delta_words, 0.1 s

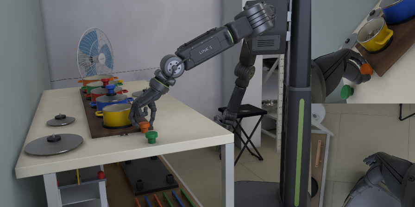R 345 736 1819, -43 64 -64, 7 73 68, 81, tips 13 -10 103, 18 89 104, 3 90 105, -11 90 102, -24 88 86. L -54 295 952, 0 100 0, 99 0 11, 28, tips 13 -19 104, 20 -60 105, 5 -60 105, -8 -34 49, -18 -34 44. Base. Camera 1177, -1 24 97, 100 6 0

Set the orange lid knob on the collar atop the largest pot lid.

R right 0i500500500r500500500 L right 5 up 29 ccw 7 close 14t503477492i499512497m500511496r500499499l500500499 B500500500
